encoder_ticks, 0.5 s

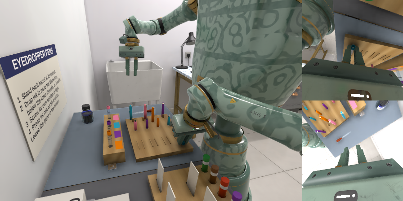R joints 39 70 -50 127 102 -92 8, 352 -270 183, 9 24 -97, 94 -35 0, 24. L joints 0 32 -42 124 65 -93 -10, 238 81 33, 1 -43 -90, 100 2 1, 11. Torso joints 451. Base. Camera 451 496 367, -23 -89 -39, -97 25 0
2496,2842,1483,3495,3211,1005,2139,24,2048,2409,1567,3458,2782,986,1929,11,451,0,0,2048

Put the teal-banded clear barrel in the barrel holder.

2495,2840,1482,3493,3210,1004,2138,24,2140,2412,1502,3551,2649,913,1832,0,451,0,0,2048
